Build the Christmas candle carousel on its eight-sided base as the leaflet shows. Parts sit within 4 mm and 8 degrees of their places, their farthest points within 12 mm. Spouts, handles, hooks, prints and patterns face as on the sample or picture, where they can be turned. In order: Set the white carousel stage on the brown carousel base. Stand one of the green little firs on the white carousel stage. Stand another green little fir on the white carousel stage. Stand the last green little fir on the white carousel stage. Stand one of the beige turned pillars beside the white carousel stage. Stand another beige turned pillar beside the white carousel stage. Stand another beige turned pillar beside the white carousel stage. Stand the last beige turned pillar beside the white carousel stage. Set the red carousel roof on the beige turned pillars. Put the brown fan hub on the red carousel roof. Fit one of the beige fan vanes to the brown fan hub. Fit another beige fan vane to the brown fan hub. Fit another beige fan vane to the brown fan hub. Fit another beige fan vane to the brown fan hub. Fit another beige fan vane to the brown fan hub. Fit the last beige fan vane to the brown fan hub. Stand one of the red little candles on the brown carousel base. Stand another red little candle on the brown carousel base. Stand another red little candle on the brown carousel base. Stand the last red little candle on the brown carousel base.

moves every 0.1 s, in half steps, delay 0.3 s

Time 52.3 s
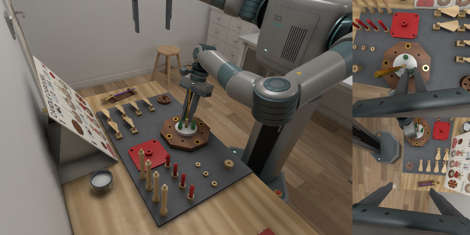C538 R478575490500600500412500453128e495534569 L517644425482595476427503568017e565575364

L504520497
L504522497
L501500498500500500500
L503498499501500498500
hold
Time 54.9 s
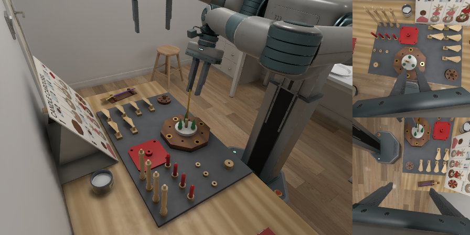C538 R478575490500600500412500453128e495535569 L521612429482595475427504568030e562542366

L466464381510500494500
L462480373512500493500
L455492367512500493500
L452502366513500491500
L448512368513500491500
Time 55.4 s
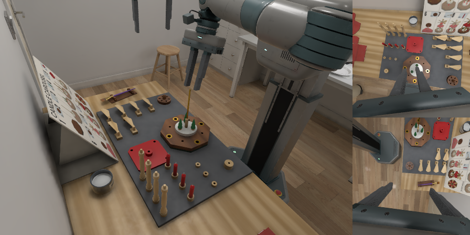C538 R478575490500600500412500453128e495534569 L516596410485597478427504568030e572533355

L444520373513500491500
L442530376512500493500
L439536379512500493500
L437544383512500493500
L436550385512500493500
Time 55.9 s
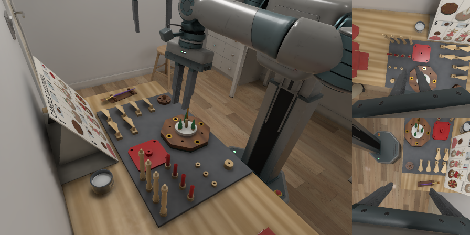C538 R478575490500600500412500453128e495534569 L506598384492599488427502568030e580538344

L436554389512500493500
L441554401510500494500
L452552417506500496500
L467548444
L483542467500500500500
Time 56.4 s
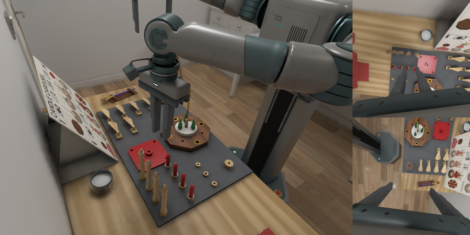C538 R478575490500600500412500453128e495534569 L493607361499600498427500568030e578545345

L494528486
hold
hold
hold
hold
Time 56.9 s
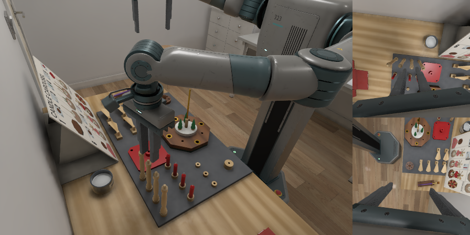C538 R478575490500600500412500453128e495534569 L487616352501600501427500568030e572551351

hold
hold
L502512501500500500496
L500526500
L499536502499500502500
L500538500
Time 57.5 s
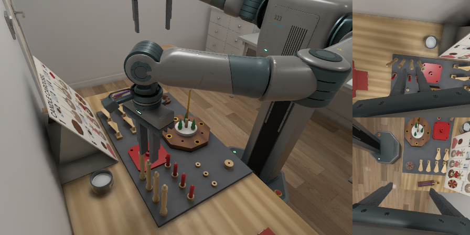C538 R478575490500600500412500453128e495534569 L486616352500600500427500568030e572551351

L502528501
L504514500
hold
hold
hold
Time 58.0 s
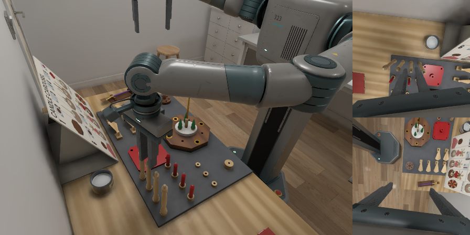C538 R478575490500600500412500453128e495534569 L486623352500600500427500568026e572554352

hold
L503498499500500500474
hold
hold
L504498500
L504490500
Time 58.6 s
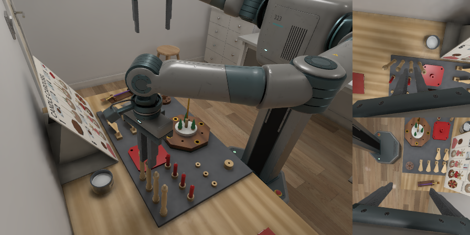C538 R478575490500600500412500453128e495534569 L486623352500600500427500568021e572555351

L504476500
L505458503
L509442509
L517430524
L530420548
L545416573
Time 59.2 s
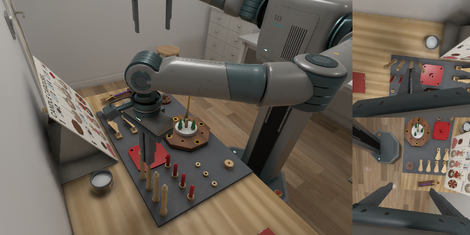C538 R478575490500600500412500453128e495534569 L486621352500600500427500568007e572553351

L556418591
L563430604
L567448615
L571474619
L572502622
